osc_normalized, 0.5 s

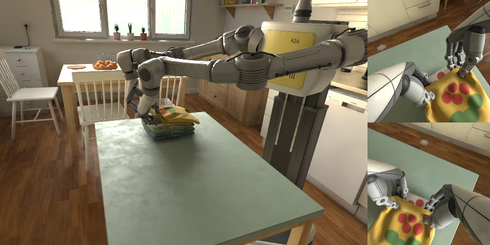R 583 -342 101, -61 45 -65, 70 -8 -71, 5, tips 17 41 134, 24 62 135, 7 62 135, -11 58 132. L 592 -244 93, -68 -11 -73, -73 24 64, 3, tips 17 -41 134, 26 -60 136, 6 -61 135, -12 -54 132. Camera 1066 560 489, -56 -72 -41, -80 59 5

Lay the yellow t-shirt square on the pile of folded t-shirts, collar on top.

[0.021, -0.003, -0.010, 0.013, 0.011, 0.000, 1.00, 0.000, 0.000, 0.000, 0.000, 0.000, 0.000, 0.000, 0.000, 0.000, 0.000, 0.000, 0.000, 0.030, -0.004, -0.010, 0.001, 0.008, -0.011, 1.00, 0.000, 0.000, 0.000, 0.000, 0.000, 0.000, 0.000, 0.000, 0.000, 0.000, 0.000, 0.000]
